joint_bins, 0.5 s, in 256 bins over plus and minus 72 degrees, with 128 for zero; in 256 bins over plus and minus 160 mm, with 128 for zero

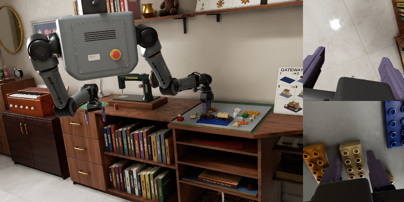R joints 14 22 54 66 49 -92 41, 264 -705 793, 0 0 -100, -55 83 1, 44. L joints 15 -9 -28 79 -7 -97 36, 463 -11 809, 0 0 -100, 0 -100 0, 94. Torso joints 477. Base. Camera -1371 257 1367, 91 -33 -25, -36 -93 -9

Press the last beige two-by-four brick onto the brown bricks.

126 128 127 131 129 125 128 0 128 128 128 128 128 128 128 255 128 128 128 128
